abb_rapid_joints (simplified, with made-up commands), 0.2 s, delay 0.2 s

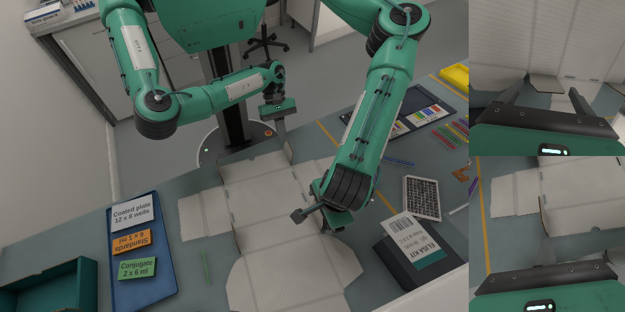R joints 73 -4 -113 109 36 -94 121, 414 118 39, 57 1 -82, 3 -100 1, 0. L joints 79 18 -97 60 92 -83 -47, 691 126 53, -17 1 -98, -98 -2 17, 96. Torso joints 692. Base. Camera 898 -64 689, -58 1 -81, 22 96 -14
T_ROB_R: MoveAbsJ [73.5,-3.9,-113.4,109.0,36.0,-93.6,120.8], v10, fine, tool0;
T_ROB_R: g_MoveTo 0.0;
T_ROB_L: MoveAbsJ [78.9,18.1,-97.3,60.2,92.4,-83.0,-46.5], v10, fine, tool0;
T_ROB_L: g_MoveTo 95.7;
Set_torso [692.5];
Set_base [0.0,0.0,0.0];

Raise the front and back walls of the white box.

T_ROB_R: MoveAbsJ [73.6,-3.3,-113.3,108.2,35.8,-92.5,119.9], v40, fine, tool0;
T_ROB_L: MoveAbsJ [78.8,18.2,-97.3,61.4,92.2,-82.8,-45.5], v30, fine, tool0;
T_ROB_L: g_MoveTo 89.7;
